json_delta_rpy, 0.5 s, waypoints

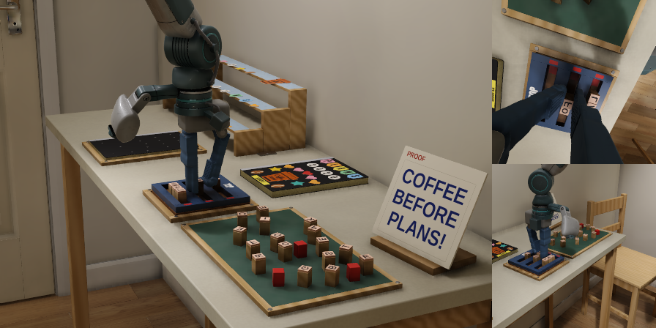R 651 142 33, 0 0 -100, -94 33 0, 15. Camera -233 -922 502, 66 69 -30, 73 -69 0

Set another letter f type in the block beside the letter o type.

{"arm": {"position": {"x": -0.2, "y": -0.2, "z": -5.3}, "grip": 0.28}}
